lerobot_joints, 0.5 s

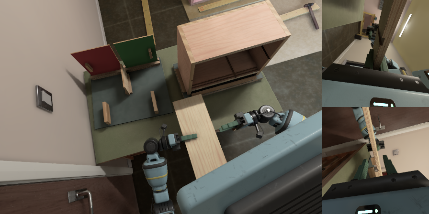R joints 50 48 -53 104 -34 48 -7, 404 -80 142, -4 100 0, 0 0 100, 44. L joints 29 7 -4 101 99 -89 19, 405 60 141, -8 -100 2, 2 1 100, 12. Torso joints 454. Base. Camera 280 173 1024, 34 0 -94, -27 -96 -9
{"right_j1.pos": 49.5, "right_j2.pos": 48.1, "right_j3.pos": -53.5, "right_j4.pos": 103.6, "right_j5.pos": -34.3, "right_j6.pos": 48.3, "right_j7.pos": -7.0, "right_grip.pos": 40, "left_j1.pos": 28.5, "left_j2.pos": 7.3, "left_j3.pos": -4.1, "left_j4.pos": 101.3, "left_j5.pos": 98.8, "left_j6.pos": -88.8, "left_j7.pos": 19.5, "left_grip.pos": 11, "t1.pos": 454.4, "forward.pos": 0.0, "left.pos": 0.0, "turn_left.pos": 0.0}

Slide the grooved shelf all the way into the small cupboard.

{"right_j1.pos": 52.6, "right_j2.pos": 43.1, "right_j3.pos": -57.9, "right_j4.pos": 104.6, "right_j5.pos": -38.8, "right_j6.pos": 42.0, "right_j7.pos": -2.2, "right_grip.pos": 40, "left_j1.pos": 28.5, "left_j2.pos": 7.2, "left_j3.pos": -4.0, "left_j4.pos": 101.2, "left_j5.pos": 99.0, "left_j6.pos": -88.7, "left_j7.pos": 19.4, "left_grip.pos": 1, "t1.pos": 454.5, "forward.pos": 0.1, "left.pos": 0.1, "turn_left.pos": 0.0}
